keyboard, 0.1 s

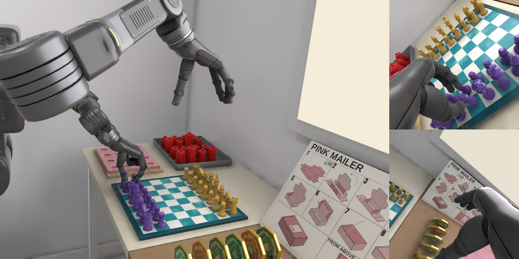R 25 154 770, 4 100 2, 91 -5 42, 96, tips 15 -12 123, 21 106 124, 4 106 125, -13 107 122, -28 104 102. L -171 483 1043, 5 100 2, -95 5 -32, 22, tips 15 -28 125, 23 -65 125, 7 -66 125, -10 -40 66, -22 -39 60. Base. Camera 565, 2 28 96, 100 -7 0

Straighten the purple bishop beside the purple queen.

L> f5 s1 x1 thumb 0 -1 0 index 0 1 0 middle 0 1 1
